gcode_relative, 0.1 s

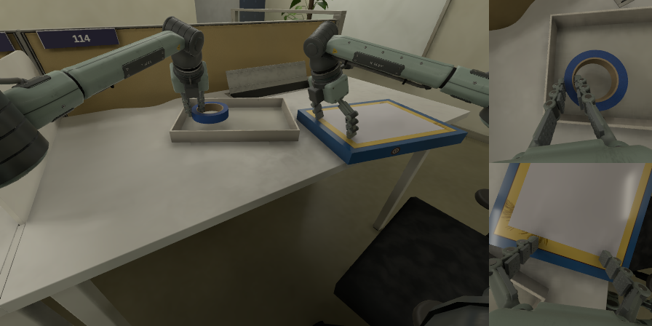R 505 -534 40, -4 -44 -90, -100 9 0, 116. L 750 -205 67, 54 -15 -83, -27 -96 0, 18. Camera 144 -42 319, 71 -39 -59, -48 -88 0

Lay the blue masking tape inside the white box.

T1 G91 G1 X0.0 Y-0.2 Z4.3
T2 G91 G1 X-0.1 Y-0.1 Z-9.2 A0.0 B0.0 C0.0 S9.1
